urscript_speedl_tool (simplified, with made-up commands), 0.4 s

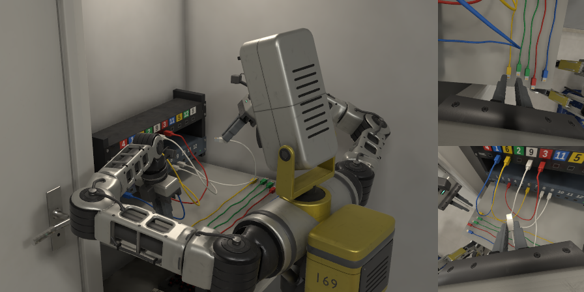R 25 598 1599, -64 76 -3, -4 1 100, 13. L -133 736 1393, 15 97 20, 78 1 -63, 18. Base. Camera 832, 0 37 93, 100 0 0

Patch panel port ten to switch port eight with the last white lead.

right: speedl(in_tool([-0.005, 0.267, -0.036, -0.61, 0.01, 0.72]), a=5)
right: rq_move(255)
left: speedl(in_tool([-0.060, -0.007, 0.041, 0.07, 0.02, -0.24]), a=5)
left: rq_move(212)
set_base([0.000, 0.000, 0.000])
